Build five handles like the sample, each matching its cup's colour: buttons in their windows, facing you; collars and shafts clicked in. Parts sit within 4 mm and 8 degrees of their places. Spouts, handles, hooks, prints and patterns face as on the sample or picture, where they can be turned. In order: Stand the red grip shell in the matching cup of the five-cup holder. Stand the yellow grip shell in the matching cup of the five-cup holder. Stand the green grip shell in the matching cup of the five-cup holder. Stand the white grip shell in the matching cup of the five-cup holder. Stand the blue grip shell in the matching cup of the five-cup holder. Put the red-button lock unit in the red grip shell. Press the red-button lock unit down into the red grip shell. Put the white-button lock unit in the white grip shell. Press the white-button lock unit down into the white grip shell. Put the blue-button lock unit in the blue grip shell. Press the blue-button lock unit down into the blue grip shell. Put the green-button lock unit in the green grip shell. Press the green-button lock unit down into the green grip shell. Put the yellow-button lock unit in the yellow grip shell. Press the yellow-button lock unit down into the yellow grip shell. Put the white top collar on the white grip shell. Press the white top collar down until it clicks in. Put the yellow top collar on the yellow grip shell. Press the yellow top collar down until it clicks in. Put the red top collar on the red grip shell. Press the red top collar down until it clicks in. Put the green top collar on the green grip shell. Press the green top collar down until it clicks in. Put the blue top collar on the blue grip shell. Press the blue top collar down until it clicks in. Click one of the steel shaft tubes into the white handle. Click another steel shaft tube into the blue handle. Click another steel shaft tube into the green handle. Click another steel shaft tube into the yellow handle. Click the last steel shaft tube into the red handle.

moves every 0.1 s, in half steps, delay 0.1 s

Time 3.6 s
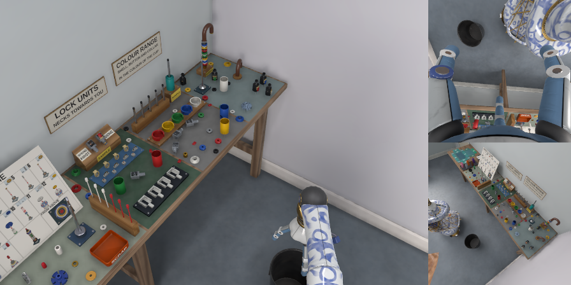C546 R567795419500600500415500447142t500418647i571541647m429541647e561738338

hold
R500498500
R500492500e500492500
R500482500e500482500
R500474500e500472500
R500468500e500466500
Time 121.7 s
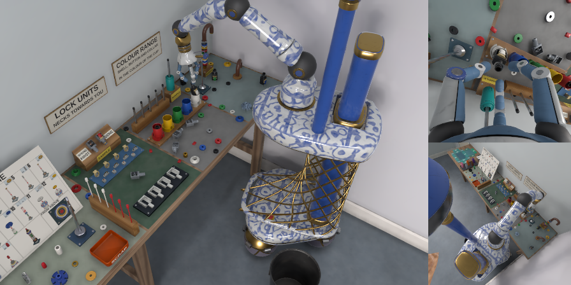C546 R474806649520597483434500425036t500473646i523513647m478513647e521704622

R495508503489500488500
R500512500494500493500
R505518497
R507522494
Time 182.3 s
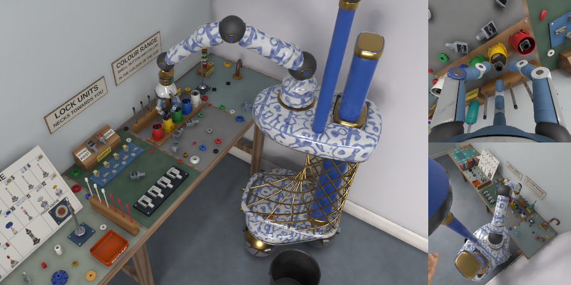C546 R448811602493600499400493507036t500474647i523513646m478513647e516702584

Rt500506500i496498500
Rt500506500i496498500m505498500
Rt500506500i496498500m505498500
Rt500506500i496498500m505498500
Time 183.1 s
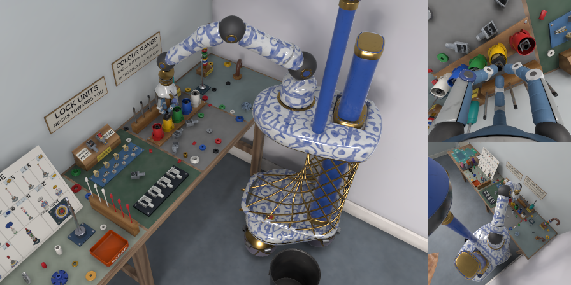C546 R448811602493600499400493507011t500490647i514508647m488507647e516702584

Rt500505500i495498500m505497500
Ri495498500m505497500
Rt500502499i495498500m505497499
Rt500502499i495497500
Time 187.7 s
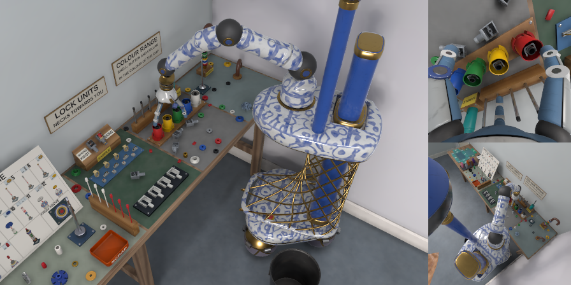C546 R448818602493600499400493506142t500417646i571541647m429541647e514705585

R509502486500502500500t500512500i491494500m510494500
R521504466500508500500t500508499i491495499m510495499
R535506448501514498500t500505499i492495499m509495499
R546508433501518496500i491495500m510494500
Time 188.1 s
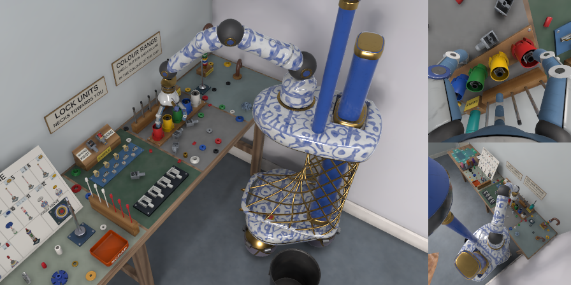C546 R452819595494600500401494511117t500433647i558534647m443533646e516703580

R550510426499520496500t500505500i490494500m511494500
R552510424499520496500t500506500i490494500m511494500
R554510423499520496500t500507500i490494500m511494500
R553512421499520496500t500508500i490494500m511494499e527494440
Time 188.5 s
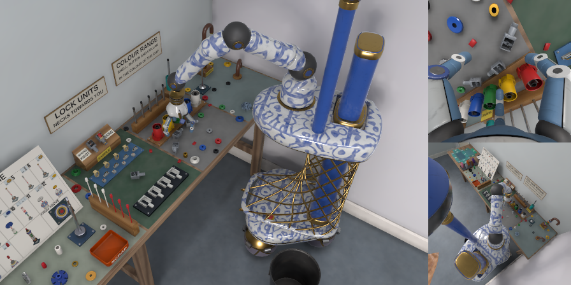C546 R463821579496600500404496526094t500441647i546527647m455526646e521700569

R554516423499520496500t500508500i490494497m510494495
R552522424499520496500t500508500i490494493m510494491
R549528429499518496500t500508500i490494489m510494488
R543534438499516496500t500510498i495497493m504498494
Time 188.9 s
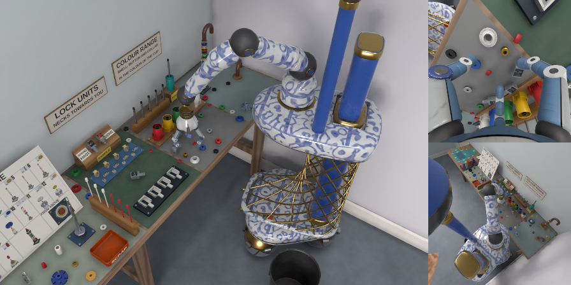C546 R473825564498600500408498539069t500449647i535520642m468519640e525699559

R535540448499514496500t500512493i496498494m503498495
R523540468500508498500t500512490i497498496
R510534483500504500500t500510490i499499500m501500500
R505522495t500505499i496498498m504498498
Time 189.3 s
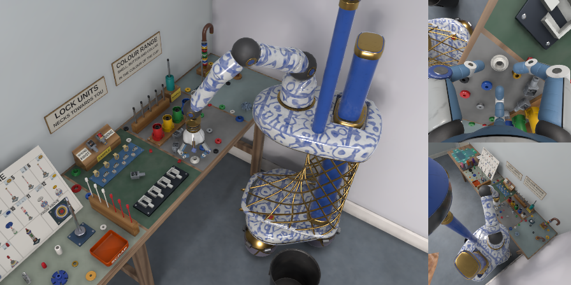C546 R480833555500600500412500547051t500465638i529516634m472516633e527704552

R500510498t500497502i499499498m500500499
Rt500500498i499500498
Ri500500499m500499500
Rt500502498i498499499m503498499
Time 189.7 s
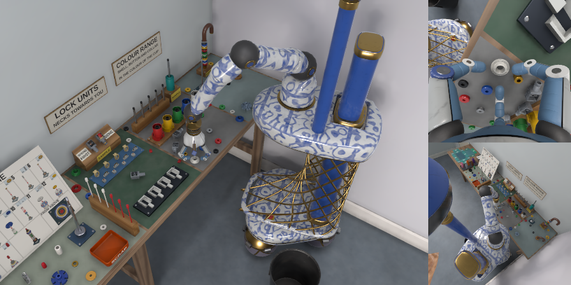C546 R480836554500600500412500547045t500467635i526515632m474515632e526706551

Rt500501497i501500500m500500501
Rt500501499m499501501
Ri501501501
Rt500500499m499501500
hold
R500502502
R500506502
R499512504
R497520505
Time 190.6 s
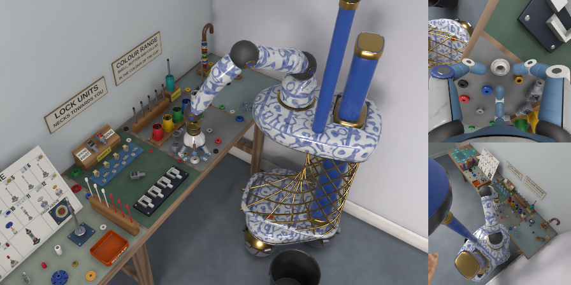C546 R480836554500600500412500547047t500468632i527516633m473516633e525706551

R497524503
R499522502
R500520500
R500514500
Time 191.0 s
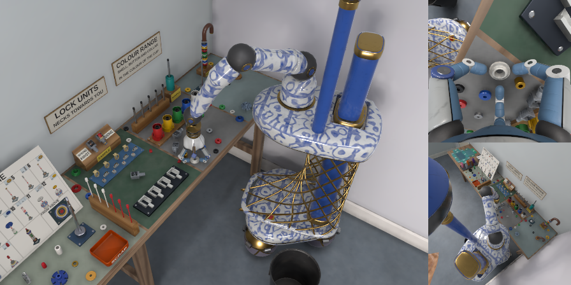C546 R479842555500600500412500547048t500468632i527516633m473516633e522710552

R500510500
hold
hold
hold
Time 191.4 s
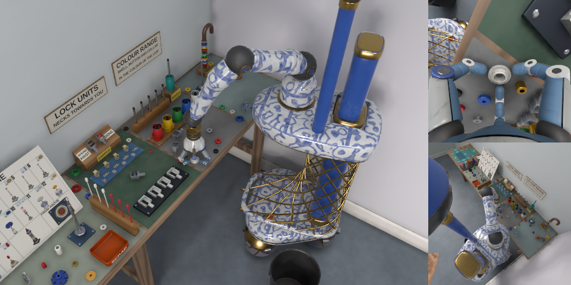C546 R479843555500600500412500547048t500468632i527516633m473516633e522711552

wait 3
R500502500
hold
R500502500
hold
hold
Rt500504500i496497500m504497500
hold
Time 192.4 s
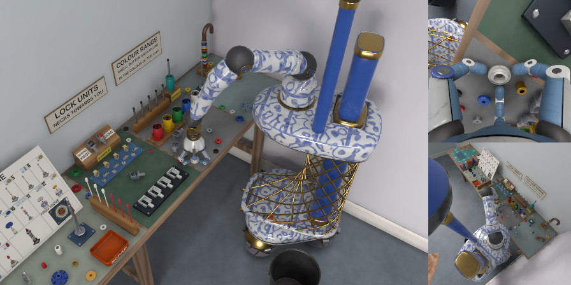C546 R479844555500600500412500547047t500468632i527516633m473516633e522712552

Ri496497500m504497500
Rt500504500i496498500m504498500
Rt500506500i496498500m504498500
Ri496498500m504498500
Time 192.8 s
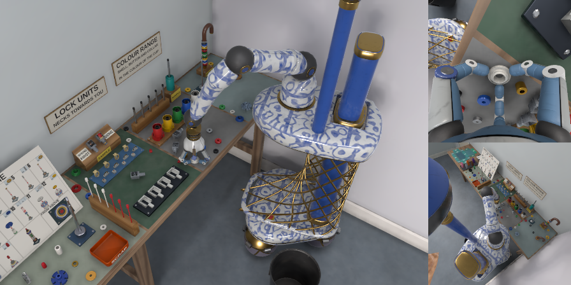C546 R479844555500600500412500547037t500472632i523513632m477513632e522712552

Rt500500499i498499499m502499499
Rt500501498i496497497m504498497
R500500502500498500500i495497497m505497497
R500494500i496498498m504498498
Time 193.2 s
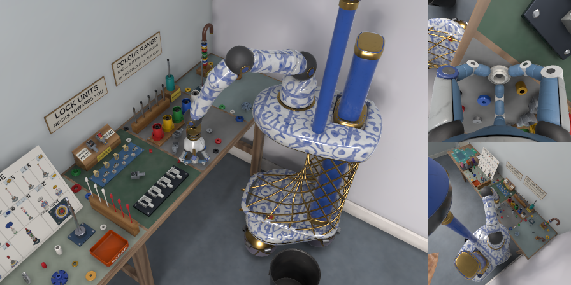C546 R479844555500600500412500547034t500474632i522512632m479512632e522712552

R500480502
R501462506500498500500
R500448525500492500500
R498442550500486500500
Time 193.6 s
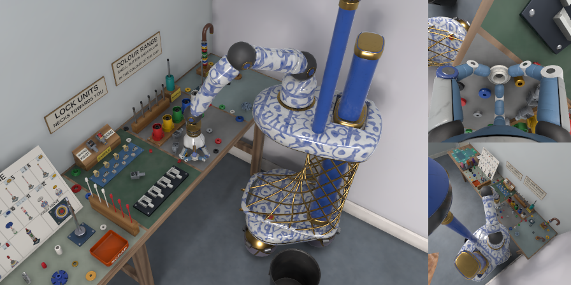C546 R479836557500600500410500544034t500474632i522512632m479512632e524706554

R497446575500480498500
R497458591500474498500
R497468599500472500500
R498476603502470500500
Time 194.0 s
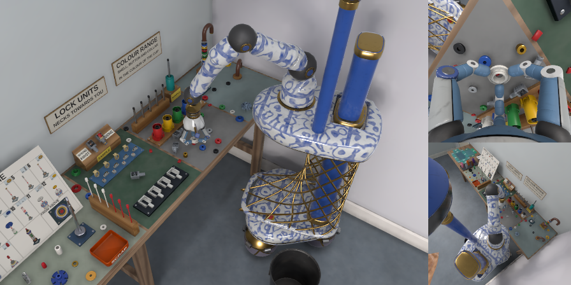C546 R479827576500600499404500527034t500474632i522512632m479512632e524697568

R499480605502470500500
R496484604500470500500
R496484604500472500500
R497484606502472500500e497496563
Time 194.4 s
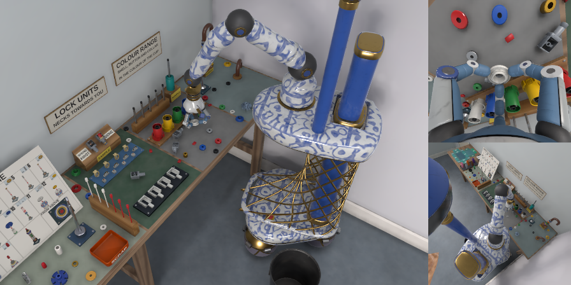C546 R478823596500600499400500507034t500474632i522512632m479512632e522694581

R499486605502470500500e498498560
R498488603502470500500
R496488604500470500500
R498488603500470500500
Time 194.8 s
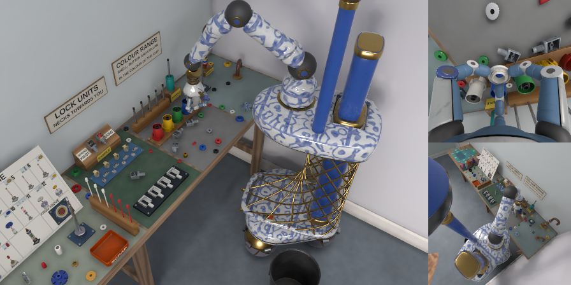C546 R478820618500600500401500485034t500474632i522512632m479512632e522693595

R497490599502472500500
R499492591502476500500
R497496575500480500500
R499502556500484500500
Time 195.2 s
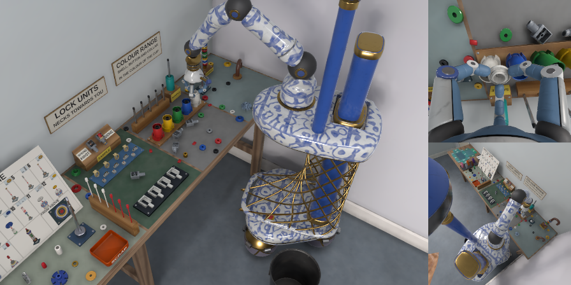C546 R478818641500600500407500464034t500474632i522512632m479512632e523695612

R500506535502490500500
R499506515
R499502504500498502500
hold
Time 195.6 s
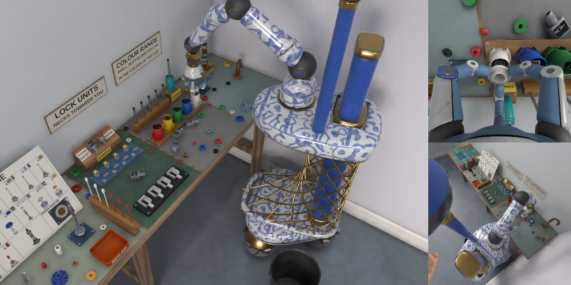C546 R478820646500600500409500459034t500474632i522512632m479512632e523697616

R500500500
hold
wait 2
R501502498
R502506493
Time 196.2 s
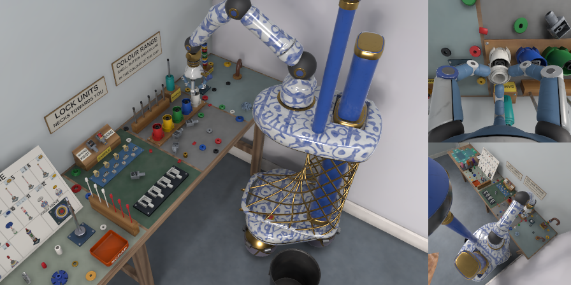C546 R478820645500600500409500459034t500474632i522512632m479512632e523697616

R503510495
R501512498
R500516500
R500516500
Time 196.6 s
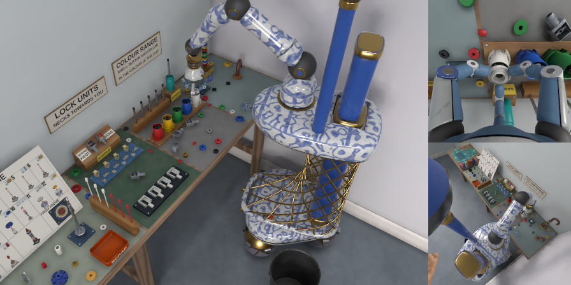C546 R478822645500600500409500459034t500474632i522512632m479512632e522697616

R500510500
hold
hold
R500510500m503497498
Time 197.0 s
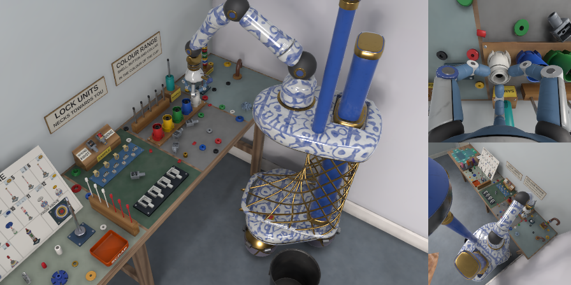C546 R478824645500600500409500459034t500474632i522512632m479512632e521699616

R500518500
R500522500t500502500
R502526500t500503500i495498499m504498499
R502526500t500504500m506498499
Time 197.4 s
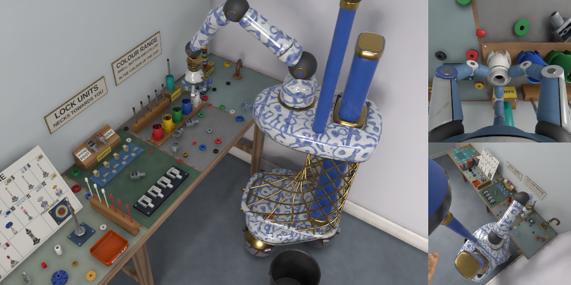C546 R478825645499600500409499459034t500474630i521512630m478512630e521700617

Ri494497499m506497499
Rt500504501i493496499m507497499
hold
R500524500t500505501i492496499m508496499
R500530500t500506500i491495498m509495498
R500534500
R502534500t500506500i490494498m510495498
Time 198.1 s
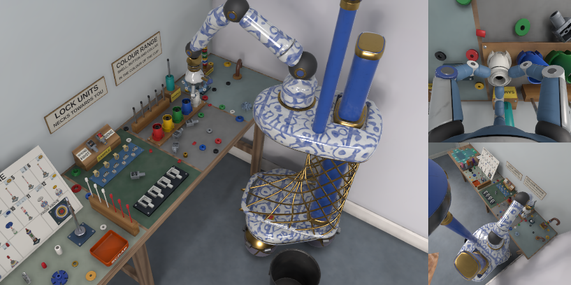C546 R478825645499600500409499459033t500475628i521512628m479512629e521700617

hold
Rt500507500i489494497m511494497
hold
R500530500t500506500i491495498m509495498
R500516500t500502500i496498500m504498500
R502504500t500499501i500500501m500500501
R502502500t500499500m499500500
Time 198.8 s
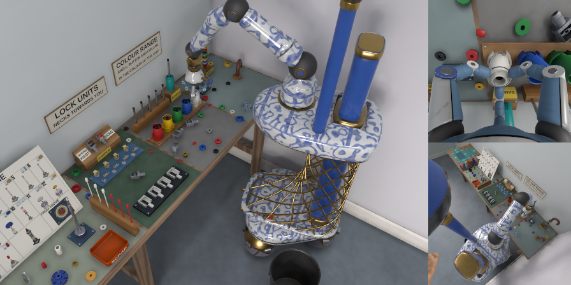C546 R478825645499600500409500459034t500474628i522512628m479512628e521700617

Rt500499500i501501500m499501500
Rt500499500
R500502500
R500494500
R500484500
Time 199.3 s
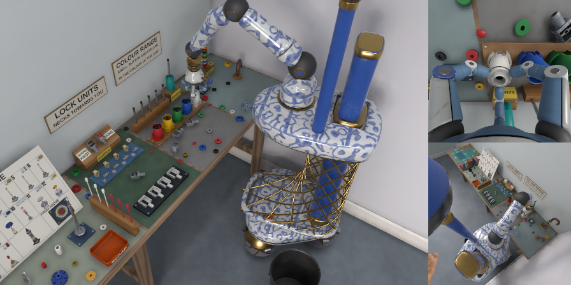C546 R478825645500600500409500459037t500473628i523513628m477513629e521700617

R500478498i499499500
R501478498m501499500
R502488500
hold
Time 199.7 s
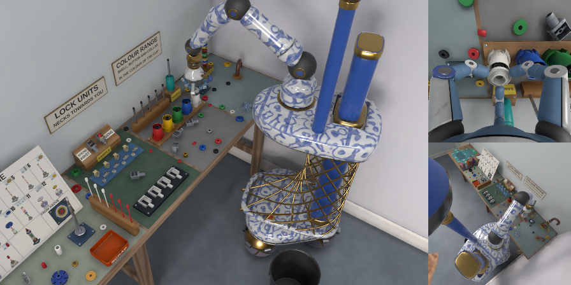C546 R478821645500600500409500459037t500472629i523513629m477513629e523697616

hold
R500500500t500500499
Rt500502504i503503504m497502504
Rt500507504
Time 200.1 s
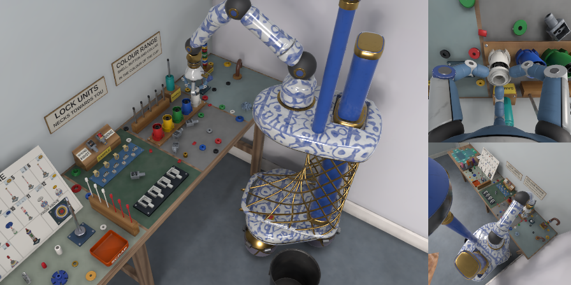C546 R478821645500600500409500459037t500472628i523513629m477513629e523697616

R500502500t500511504i503502503
Rt500511501
R500502500t500499498i495497498m505497498
R500504500t500498500i498499500m502499500
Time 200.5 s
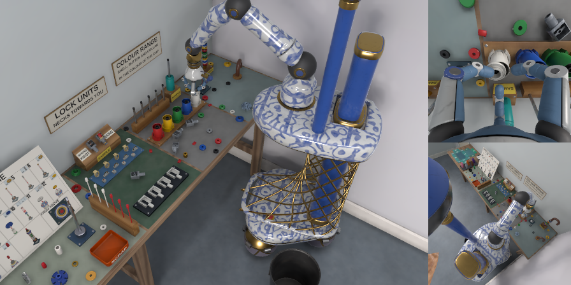C546 R478821645500600500409500459035t500482633i526515632m475514633e523697616

Rt500501500i494497500m506497500
R500502500t500501501i491495501m509495501
R500502500t500502500i490494500m510495500
R500504500t500502500i496497500m505497500
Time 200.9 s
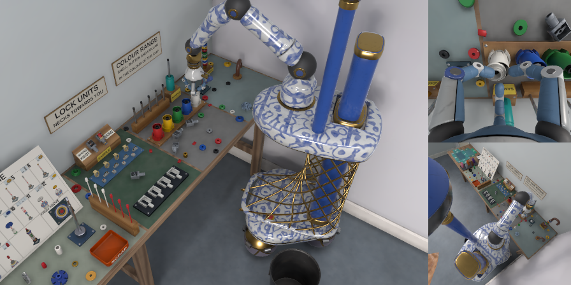C546 R478822645500600500409500459023t500482632i518511633m483510633e522697616

R500506500i496498500m503498500
R500512500t500502501
R502520500t500500499i496498498m504497498e489514497
R501526498t500503498i493495495m508495495e487518497
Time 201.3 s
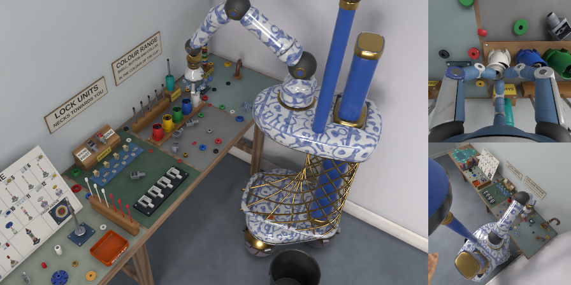C546 R478822645500600500409500459015t500485631i513508633m486508632e522698616

R503530497i493496495e489518505
R504530499t500500502i496498499m505498500
hold
hold
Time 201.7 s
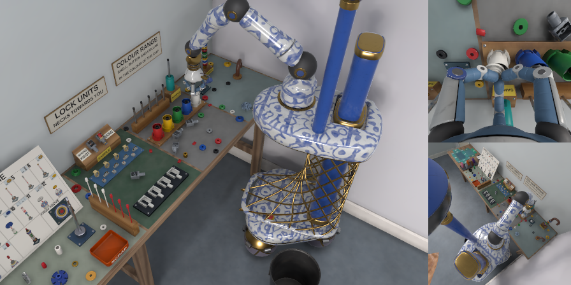C546 R477823645499600501409500458005t500489627i511506628m492504626e521699615

R504530501
R504534501
R504536501
hold
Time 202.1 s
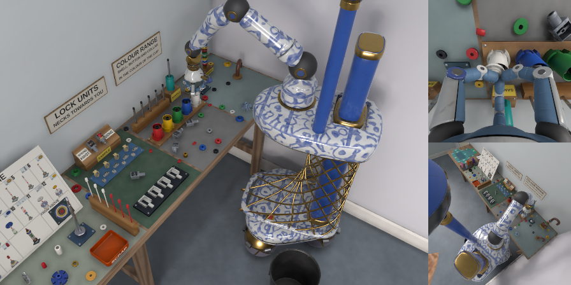C546 R477823645499600501409500459005t500489626i511506627m493504625e521699615

hold
R506536501
R506538501
hold
R504538501498500499500
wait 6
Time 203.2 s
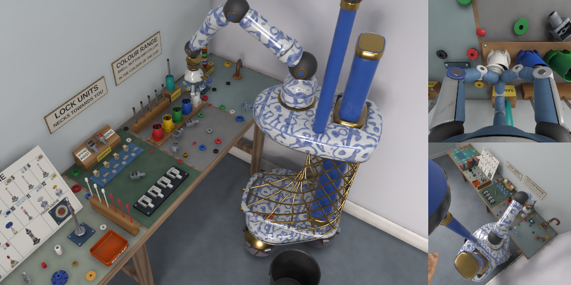C546 R477824645500600501409500458004t500489625i511506627m494504625e521699615

hold
hold
hold
hold
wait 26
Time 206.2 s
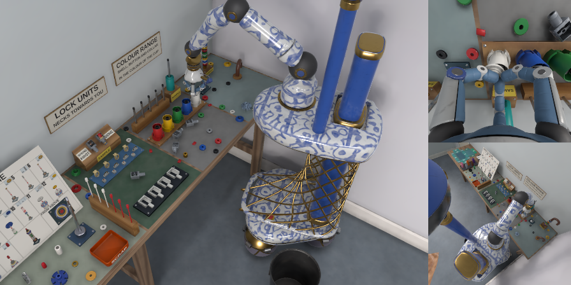C546 R477824645500600501409500458004t500489625i510505627m494503625e521699615

hold
R506528501t500497504i499500503m498501504
R506518501t500496505i500501504m497502505
R504510501i503502505m494504506
R504504501t500495505i504503505m492505506
R504500501t500495505i505503505m491505507
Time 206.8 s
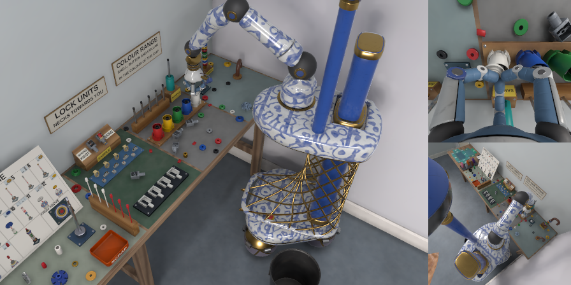C546 R478823645500600500409500458004t500489626i510506628m494504626e521699615

R502496501t500493506i505503504m491505507
R502492500t500493507i502501502m492504507
R500492500t500493506
R500490502i500500499m501500500
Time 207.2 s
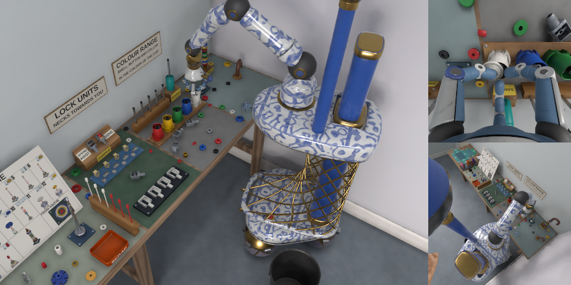C546 R478822645500600500409500458018t500484631i515509633m484509633e522698615

R500486502m502499498
R500484500t500501499
R500488500t500503498m501499499
R500494500t500503498
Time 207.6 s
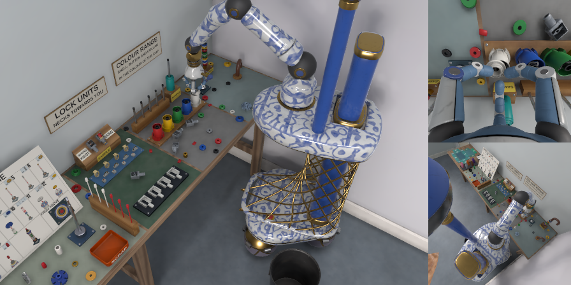C546 R478818645500600500409500459021t500480635i515509632m484509633e524695614

hold
Rt500501499
hold
Rt500497500i502501501m498502500
Rt500491500i507504501m493504500
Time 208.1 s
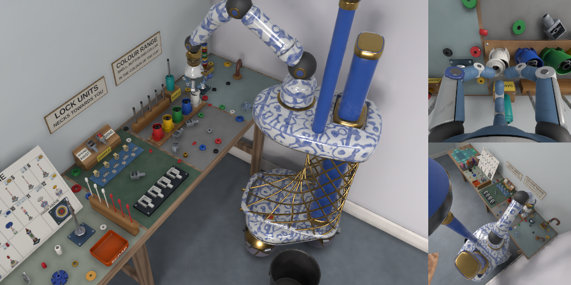C546 R478818645500600500409500459020t500482633i515509632m485509633e524695614

R502500501t500486500i512507500m488507500
R503500505
R503500505
R503502505
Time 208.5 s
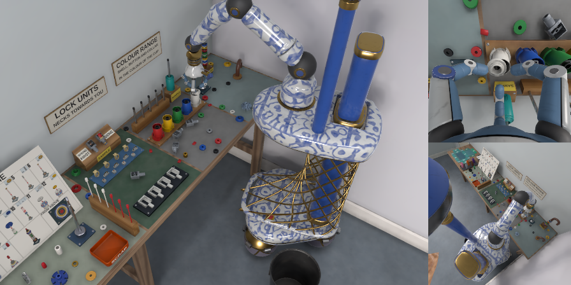C546 R478818645500600500409500459044t500469633i526515632m474515633e524695615

R503502505
R503500505
hold
hold
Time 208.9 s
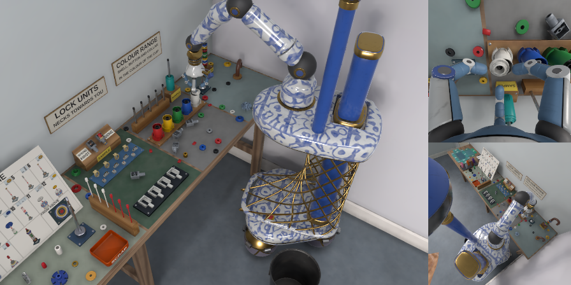C546 R479818646500600500409500459047t500468633i527516632m473516633e524695616

hold
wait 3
R502508500
R502516500
R501520498
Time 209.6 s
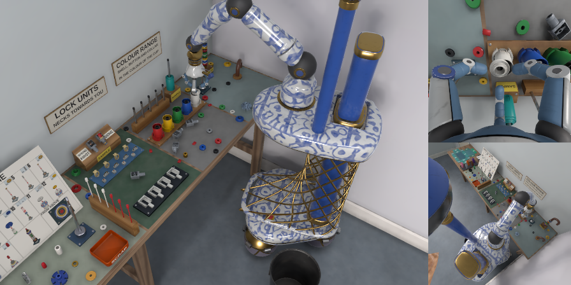C546 R479820646500600500409500459047t500468633i527516632m473516633e523696616

R500520500
R500516500
R500512500
hold
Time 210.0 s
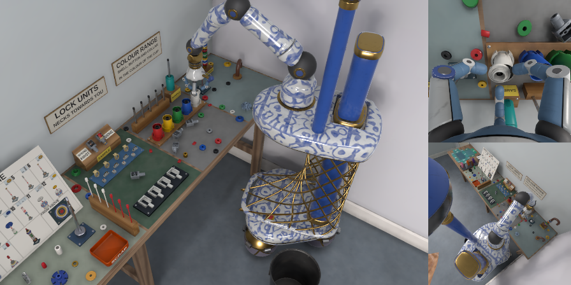C546 R479823646500600500409500459047t500468633i527516632m473516633e522698617

hold
hold
Rt500504500i496498500m505497500
hold
Ri496498500
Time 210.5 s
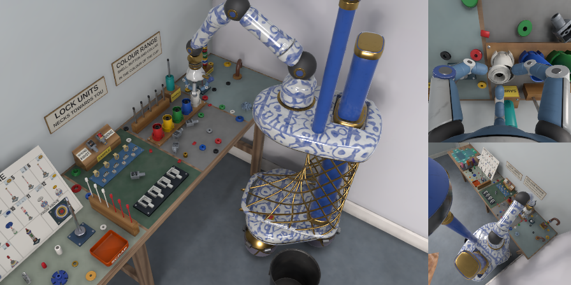C546 R479823646500600500409500459041t500471633i525515632m476514633e522698617

Rt500505500i496498500m505497500
Rt500506500i496497500m505497500
Ri496497500m505497500
Rt500499499i499499500m500500499
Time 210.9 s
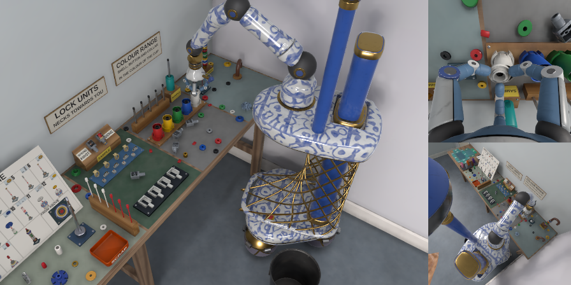C546 R479823646500600500409500459033t500475634i521513633m479512634e522698617

R500502500500498500500t500501498i497498498m503498497
Rt500503497i495497497m506496496
Rt500503499i497498498m504497498
Rt500502499i497499499m503498499
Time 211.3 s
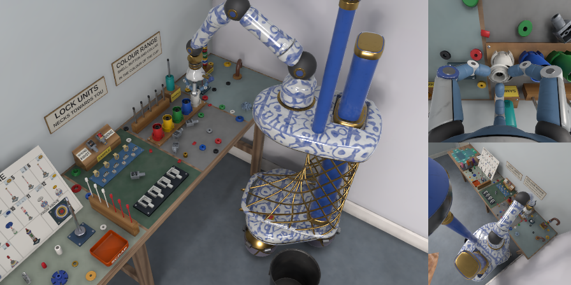C546 R479823646500600500409500458033t500474632i521512632m480512632e522698617

R500496500
R500494498i497499498m504497498
R497492497
R494492493
